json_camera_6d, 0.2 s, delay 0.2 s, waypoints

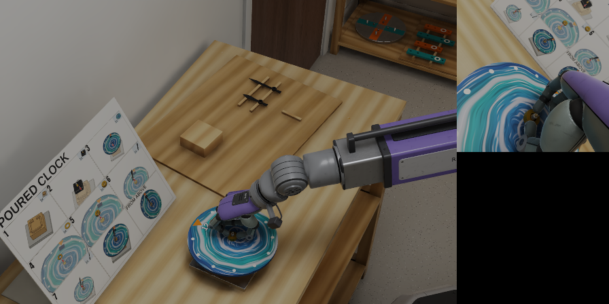R 10 188 1659, 0 72 69, -98 -12 13, 0, tips 18 33 105, 18 62 104, 7 33 74, -8 29 68, -17 31 59. Base. Camera 1369, 1 -71 -70
{"arm": {"position": [0.010, 0.188, 1.659], "rotation": [-0.176, 0.684, -0.708, -0.984, -0.122, 0.127], "gripper": 0.000, "thumb": [0.018, 0.033, 0.105], "index": [0.018, 0.062, 0.104], "middle": [0.007, 0.033, 0.074], "ring": [-0.008, 0.029, 0.068], "little": [-0.017, 0.031, 0.059]}, "base": [0.000, 0.000, 0.000]}

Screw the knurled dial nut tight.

{"arm": {"position": [0.012, 0.190, 1.659], "rotation": [-0.882, 0.330, -0.338, -0.472, -0.623, 0.624], "gripper": 0.001, "thumb": [0.018, 0.036, 0.102], "index": [0.019, 0.059, 0.104], "middle": [0.007, 0.034, 0.079], "ring": [-0.009, 0.030, 0.071], "little": [-0.017, 0.032, 0.065]}, "base": [0.000, 0.000, 0.000]}
